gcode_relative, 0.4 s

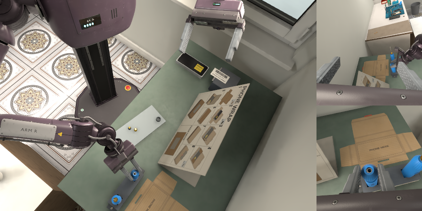R 557 -120 133, 71 16 -69, 21 -98 0, 31. L 441 141 567, 58 -69 -42, -81 -43 -41, 110. Base. Camera 635 -167 974, -29 30 -91, 53 84 10

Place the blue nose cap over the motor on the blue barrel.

T1 G91 G1 X0.2 Y-0.3 Z-10.1 A0.0 B0.0 C0.0 S23.0
